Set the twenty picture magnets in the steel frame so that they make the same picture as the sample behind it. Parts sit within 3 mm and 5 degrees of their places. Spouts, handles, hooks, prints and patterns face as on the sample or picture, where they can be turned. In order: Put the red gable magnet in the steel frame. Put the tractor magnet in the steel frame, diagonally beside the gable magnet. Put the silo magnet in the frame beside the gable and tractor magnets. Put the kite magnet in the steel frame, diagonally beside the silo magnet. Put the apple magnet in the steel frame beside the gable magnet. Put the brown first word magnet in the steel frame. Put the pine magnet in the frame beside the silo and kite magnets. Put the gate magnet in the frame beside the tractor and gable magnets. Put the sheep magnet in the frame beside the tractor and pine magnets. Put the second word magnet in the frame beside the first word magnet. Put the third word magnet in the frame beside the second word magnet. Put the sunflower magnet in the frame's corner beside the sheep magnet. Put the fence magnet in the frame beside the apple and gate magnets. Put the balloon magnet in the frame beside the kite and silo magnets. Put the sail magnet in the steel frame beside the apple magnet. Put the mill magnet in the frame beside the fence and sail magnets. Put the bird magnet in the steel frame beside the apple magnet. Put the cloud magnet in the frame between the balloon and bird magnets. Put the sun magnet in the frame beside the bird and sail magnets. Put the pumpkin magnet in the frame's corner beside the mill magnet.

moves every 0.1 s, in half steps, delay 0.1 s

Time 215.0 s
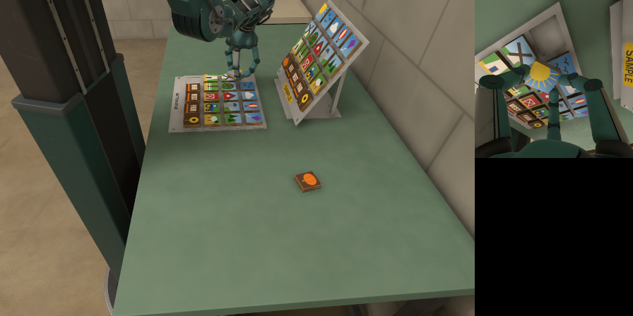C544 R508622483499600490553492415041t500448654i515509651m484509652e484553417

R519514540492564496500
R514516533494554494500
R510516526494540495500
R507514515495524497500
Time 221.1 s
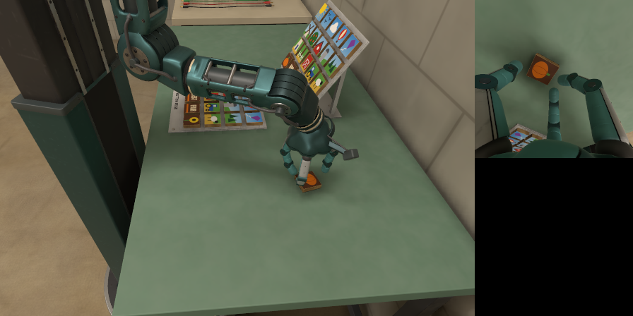C544 R541627372499600501405500469049t500435653i514508651m485509652e463561388

hold
hold
R500514500
R498528501
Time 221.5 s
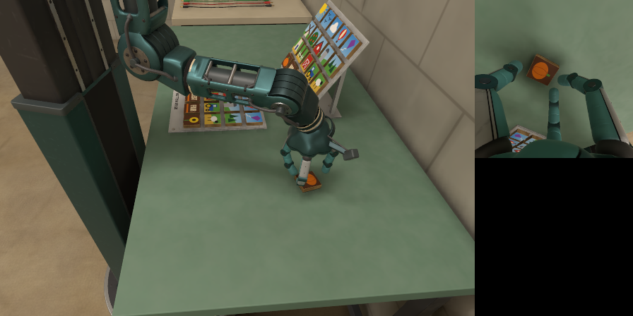C544 R541627372500600500405500469049t500435653i514508651m485509652e463561388

R498530501
R500524500
R500512500
hold
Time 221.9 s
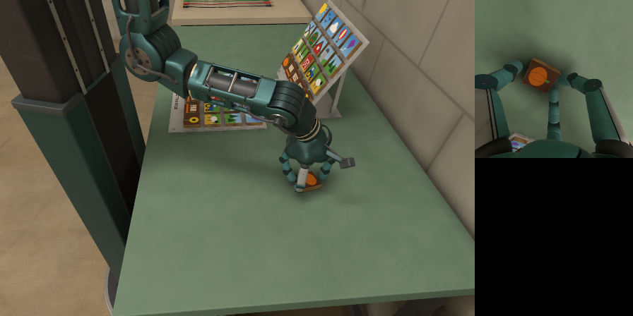C544 R541633372499600500405499469049t500435653i514508651m485509652e463561388

hold
Rt500507501
hold
Rt500507500
Rt500507500
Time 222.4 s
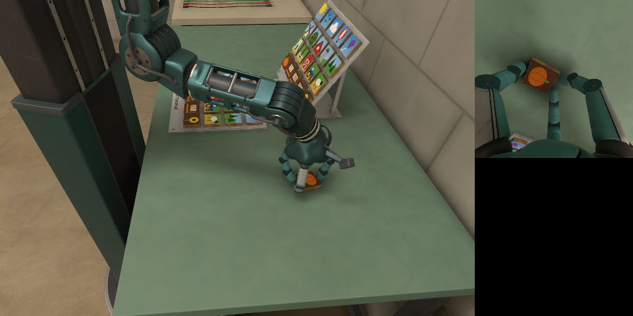C544 R541633372499600500405499469045t500441654i514508651m485509652e463561388

Rt500507500
Rt500507500
Rt500507500
Rt500507500
hold
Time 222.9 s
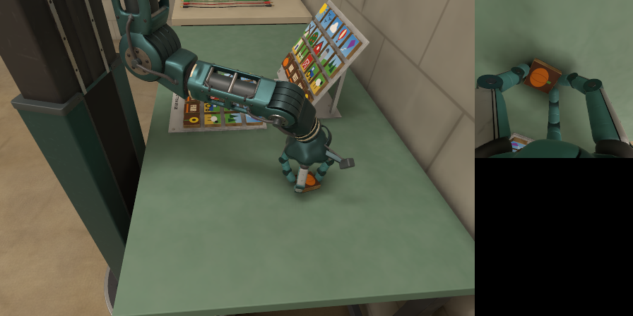C544 R541633372499600500405499469041t500447654i515508651m485509652e463561388

hold
R500490500
R500478500
R497466505499498498500
R495458512499492498500
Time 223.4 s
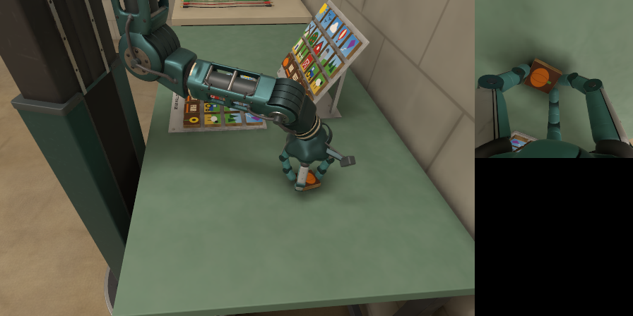C544 R541630372500600500405500469041t500448654i515509651m484509652e462561388

R484462530500480500500
R470470551500468500500
R457484576499450498500
R445496594499434496500
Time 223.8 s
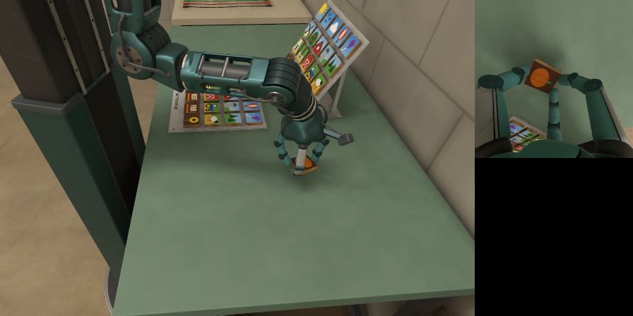C544 R537623379501600499410500455041t500448654i515509651m484509652e458560389

R438500603499424496500
R438500605497418497500
R439500607497412497500
R438500609497408499500
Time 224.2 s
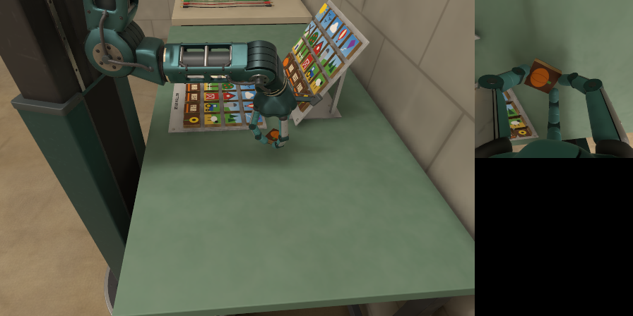C544 R525622401504600498448500415041t500448654i515509651m484509652e447559387

R438500609496408499500
R439500609496410499500
R439502609496410499500
R438502609494412500500
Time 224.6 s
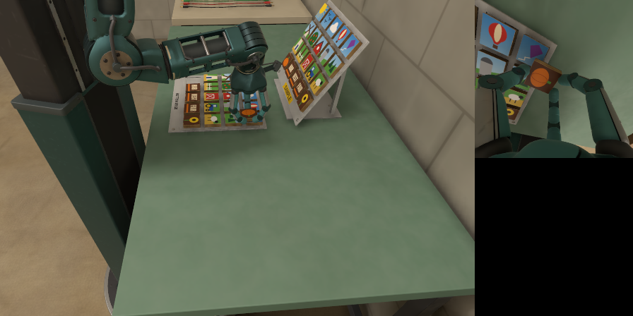C544 R511622424508600497514496401041t500448654i515509651m484509652e450559379

R438500609494418500500
R438500609494422500500
R436500612494426500500
R436500612492430500500
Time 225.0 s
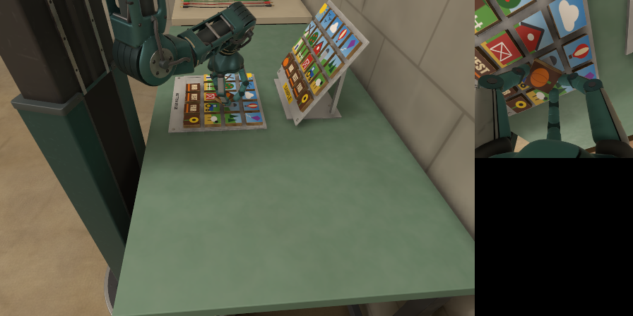C544 R497622448511599497570490429041t500448654i515509651m484509652e464561384

R438500611492434500500
R438502611494438500500
R439506609494444500500
R442510604491450499500
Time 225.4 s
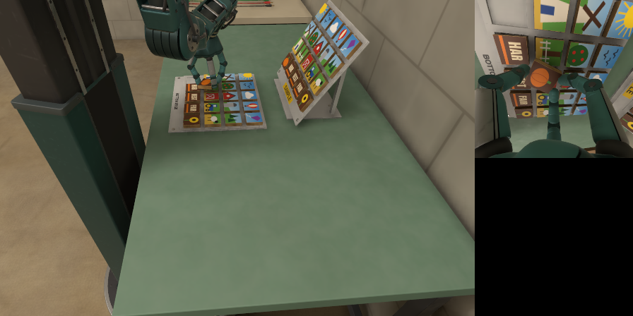C544 R483623472514599496595485473041t500448654i515509651m484509652e472558406

R451512586494460500500
R461514564496470501500
R478512536498482501500
R490508516500492500500
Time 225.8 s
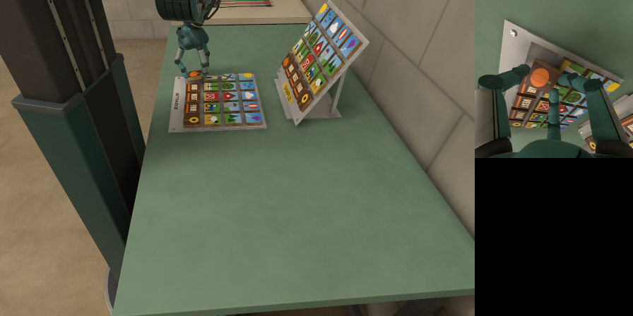C544 R472626491516599495599484505041t500448654i515509651m484509652e472549431

hold
hold
hold
hold
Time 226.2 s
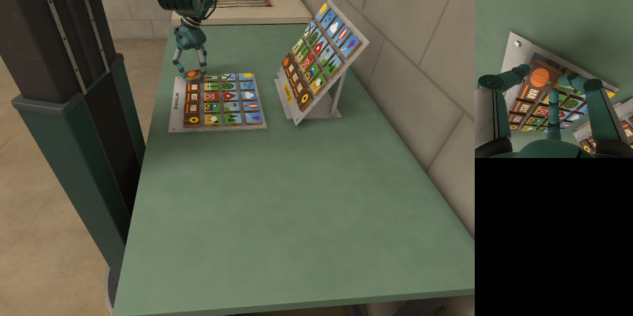C544 R471627493517599496598484508041t500448654i515509651m484509652e471546434

R500508500501500504500
R500514500500502506500
R503512501
R501508502
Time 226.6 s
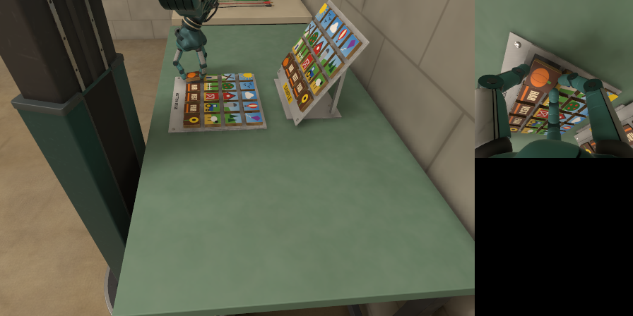C544 R471629493514599496599486507041t500448654i515509651m484509652e472545436

R500506500
R498504501
hold
R501500502
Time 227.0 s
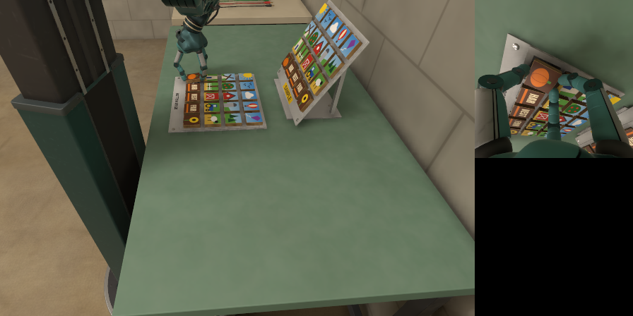C544 R471630493514599496599486507041t500448654i515509651m484509652e472545436

Rt500504500
hold
Rt500494500
hold
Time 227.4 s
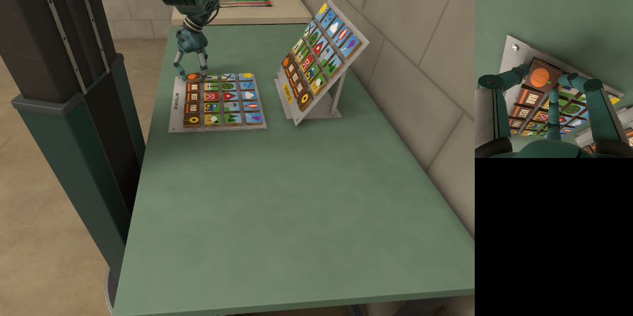C544 R471630493514599496599487507041t500447654i515509651m484509652e473545437

Rt500494500
Rt500494500
Rt500494500
Rt500494499
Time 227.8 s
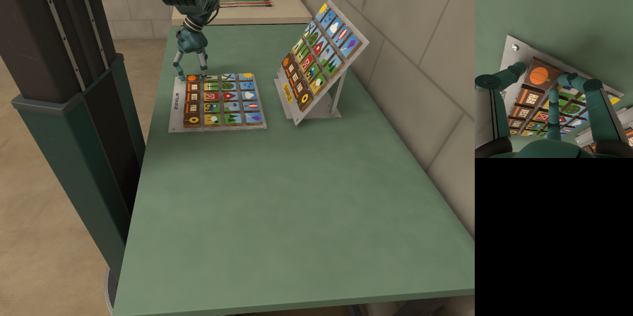C544 R471630493514599496599486507046t500440654i514508651m485509652e473545437

hold
hold
hold
hold
R502474499
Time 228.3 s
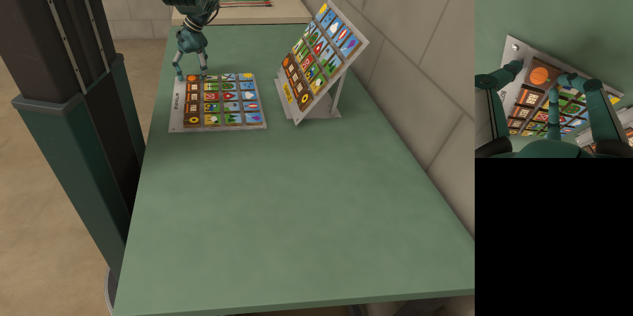C544 R471630493514599496599486507049t500435653i514508651m485509652e472545437

R504444499
R502416499
R493398498501500502500
R472404496501500504500t500501500
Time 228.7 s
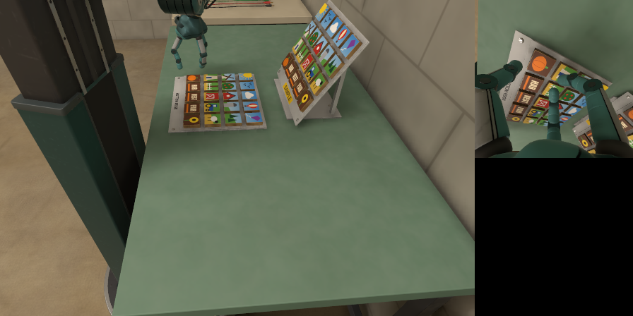C544 R471613493513599497599487507049t500435653i514508651m485509652e472548431

R450424495500500508500
R433458494502500512500
R427486493502500514500
R431500494502500512500
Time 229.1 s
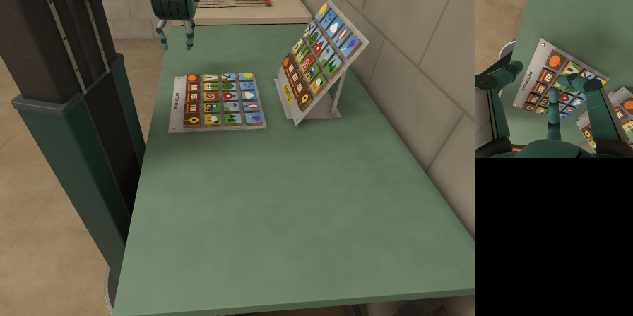C544 R460602492507600498600493507049t500435653i514508651m485509652e469550429

R444500494503500510500
R465500496502500508500
R483500499
hold
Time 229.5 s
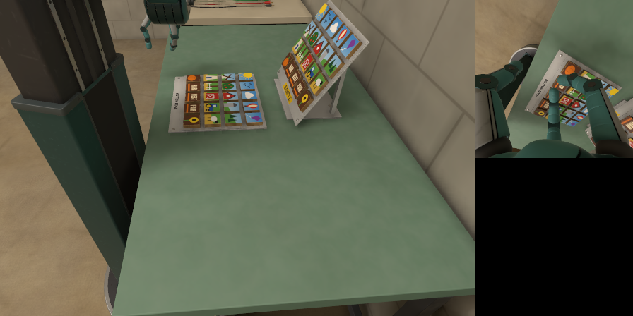C544 R449602491500600500600500507049t500435653i514508651m485509652e466551427

hold
hold
Rt500503502i502501500m498501500
Ri504502502m496502502
Rt500502501
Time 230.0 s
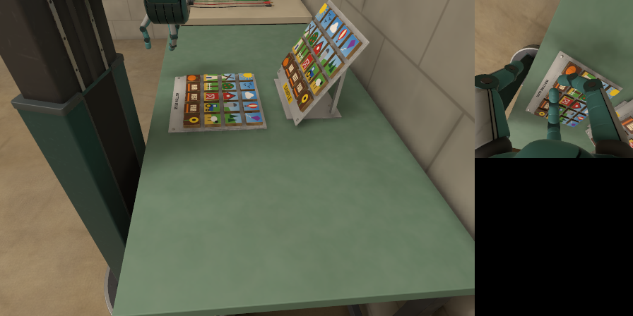C544 R449603491500600500600500507049t500437654i515509651m484509652e466551427

Rt500498500i504502501m496502501
Ri504502502m496502502
Ri504502501m496502501
Rt500499500i504502501m496502501
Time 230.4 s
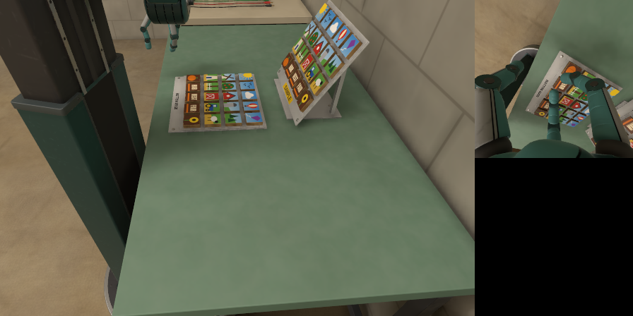C544 R449603491500600500600500507057t500436654i520511653m479512654e466551427

Rt500499500i504502501m496502501
Ri504502501m496502501
Rt500499500i504502501m496502501
Rt500499500i504502501m496503501
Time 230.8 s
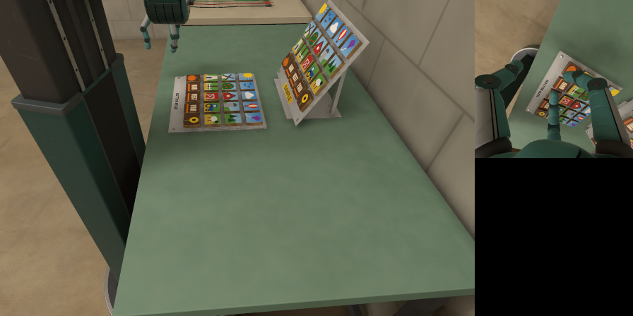C544 R449603491500600500600500507064t500435654i524514654m475514656e466551427

Ri504502501m496503501
Rt500499500i504502501m496503501
Ri504503501m496503501
Rt500499500i504503501m496503501
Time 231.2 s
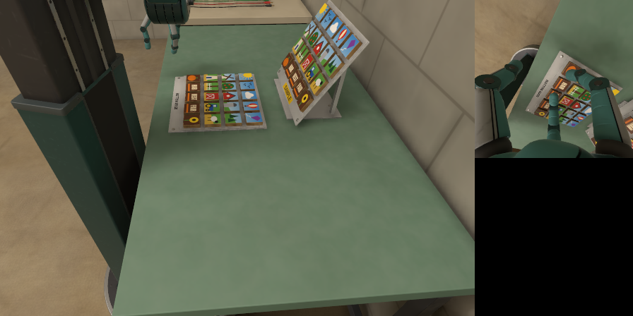C544 R449603491500600500600500507072t500434654i528516656m470517657e466551427

Ri504503501m496503501
Ri504503501m496503501
Rt500499500i504503500m496503500
Ri504503500m495503500
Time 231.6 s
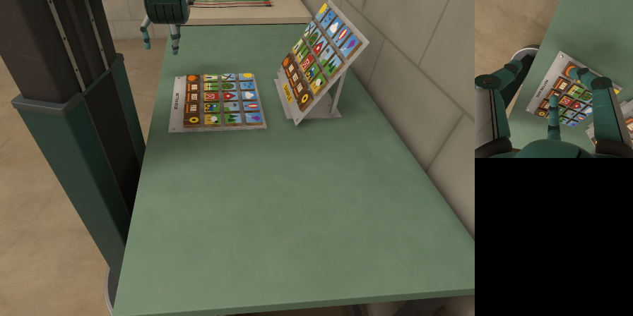C544 R449603491500600500600500507080t500434654i533519657m465520658e466551427

Ri504503500m495503500
Rt500499500i504503500m495503500
Ri504503500m495503500
Ri504503500m495503500
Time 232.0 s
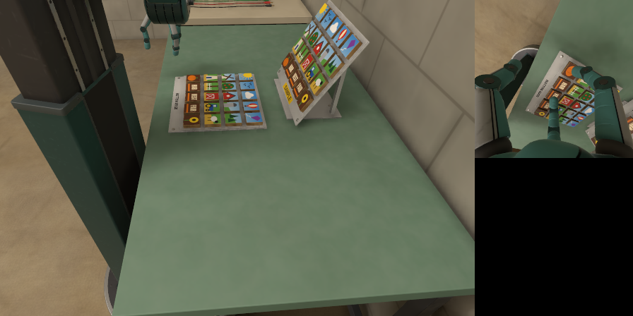C544 R449603491500600500600500507088t500433654i538522657m460523658e466551427

Rt500499500i504503500m495503500
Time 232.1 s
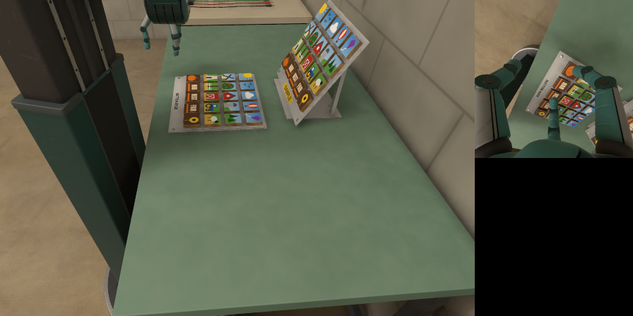C544 R449603491500600500600500507091t500432654i540523657m458524658e466551427

Ri504503500m495503500
Ri504503500m495503500
Rt500499500i504503500m495503500
Ri504503500m495503500
Rt500499500i505503500m495503500
Rt500499500m495503499
Ri505503499m495503499
Rt500499500i505503499m495503499
Rt500499500m495503499
Ri505503499m495503499
Rt500499500i505503499m495503499
Rm495503499
Rt500499500i504503499m495503499
Rt500499500i504503499m495503499
Ri504503499m495503499
Rt500499500i504502499m496503498
Rt500499500m496503498
Rt500499500i502501500m496503498
Rt500499500
Rt500499500i501501500
Rt500499500i502501500m498501500
Rt500499500m498501500
Rt500499500
Rt500498500i502501500
hold
Rt500498500i502501500
Rt500498500i502501500
Rt500498499
Rt500497499i502501499
Ri502501499
Rt500499500
Rt500499500
Rt500499500
hold
Rt500498499
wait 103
done
